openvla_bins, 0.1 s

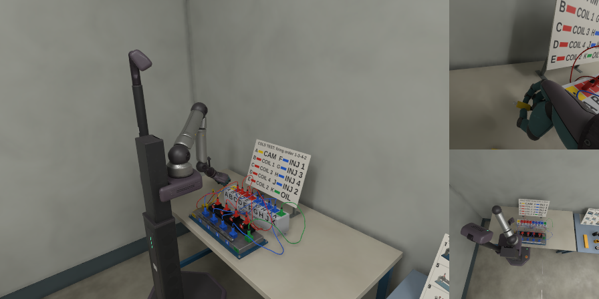R -4 236 1889, 12 71 70, 99 -5 -12, 2, tips 18 34 106, 20 58 108, 6 45 63, -10 43 56, -22 42 51. Base. Camera 903, -4 -95 -32

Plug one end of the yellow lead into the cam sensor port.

129 125 123 119 127 124 0 128 128 128 128 128 128 128 128 128 128 128 128 128 128 128 128 128 128
